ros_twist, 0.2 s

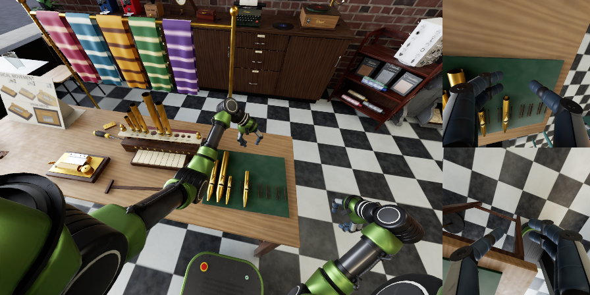R 393 -407 71, 5 -8 -100, -90 -43 -1, 39, tips 0 -29 145, 12 28 146, -12 27 146. L 669 -22 118, 1 -25 -97, 4 -97 25, 41, tips 0 30 145, 12 -28 147, -12 -28 147. Base. Head 11 52. Camera 108 14 770, 61 12 -79, 20 -98 0

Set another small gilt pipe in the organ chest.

right_twist: {linear: {x: 0.002, y: -0.007, z: -0.004}, angular: {x: 0.00, y: 0.00, z: 0.00}}
right_gripper: {position: 0.039}
right_thumb: {thumb_x: 0.000, thumb_y: 0.000, thumb_z: 0.000}
right_index: {index_x: 0.000, index_y: 0.000, index_z: 0.000}
right_middle: {middle_x: 0.000, middle_y: 0.000, middle_z: 0.000}
left_twist: {linear: {x: 0.001, y: -0.006, z: -0.001}, angular: {x: 0.00, y: 0.00, z: 0.00}}
left_gripper: {position: 0.041}
left_thumb: {thumb_x: 0.000, thumb_y: 0.000, thumb_z: 0.000}
left_index: {index_x: 0.000, index_y: 0.000, index_z: 0.000}
left_middle: {middle_x: 0.000, middle_y: 0.000, middle_z: 0.000}
cmd_vel: {linear: {x: -0.006, y: 0.025}, angular: {z: 0.00}}
head: {pan: 0.00, tilt: 0.00}
